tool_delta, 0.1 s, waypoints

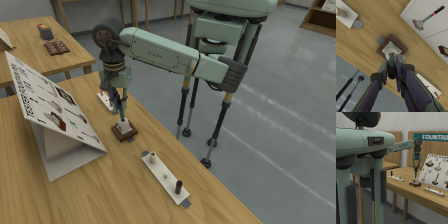R -146 422 488, 0 100 0, -98 0 19, 14. Camera 569, 4 67 74, 100 -6 0

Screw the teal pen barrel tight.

R501500501500500605498
